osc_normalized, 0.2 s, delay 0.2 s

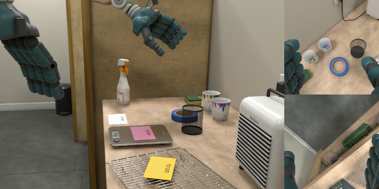R 609 36 291, 0 0 -100, 0 100 0, 156, tips 0 -96 181, 43 93 184, 14 93 184, -14 93 184, -43 93 184. L 507 801 320, 73 23 -64, 10 -97 -23, 129, tips 0 79 180, 43 -76 184, 14 -76 184, -14 -76 184, -43 -76 184. Camera 1202 -290 463, -58 77 -27, 80 60 0

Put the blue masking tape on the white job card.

[0.002, 0.000, -0.149, 0.000, 0.000, 0.000, -1.00, 0.000, 0.000, 0.000, 0.000, 0.000, 0.000, 0.000, 0.000, 0.000, 0.000, 0.000, 0.000, 0.000, 0.000, 0.000, -0.002, 0.002, -0.148, 0.000, 0.000, 0.000, -0.67, 0.000, 0.000, 0.000, 0.000, 0.000, 0.000, 0.000, 0.000, 0.000, 0.000, 0.000, 0.000, 0.000, 0.000, 0.000]
